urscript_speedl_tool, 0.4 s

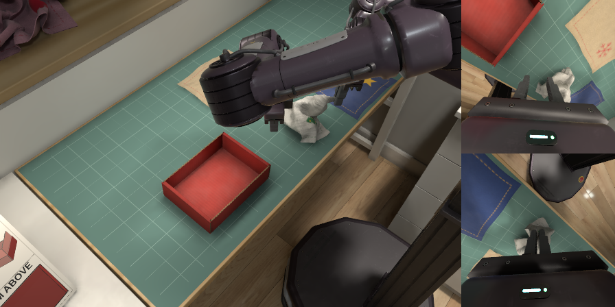R 319 862 861, -10 99 -11, 8 -10 -99, 5. L 136 854 773, 11 98 18, 2 -19 98, 35. Base. Camera 979, 2 79 61, 100 -3 0

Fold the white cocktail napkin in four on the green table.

speedl(in_tool([-0.036, -0.019, -0.170, -0.15, -0.19, -0.56]), a=5) # right
rq_move(239) # right
speedl(in_tool([0.000, 0.000, 0.000, 0.00, 0.00, 0.00]), a=5) # left
rq_move(173) # left
set_base([0.000, 0.000, 0.000])
